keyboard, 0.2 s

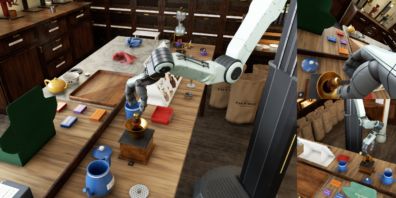R -46 552 868, 0 100 0, -64 0 77, 43, tips 20 25 149, 30 88 150, 8 87 150, -13 48 80. Base. Camera 817, 0 52 86, 100 0 0

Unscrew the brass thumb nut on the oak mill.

> a5 f12 w2 e8 x2 thumb -1 -7 1 index 0 2 0 middle 0 2 1 ring 0 0 1
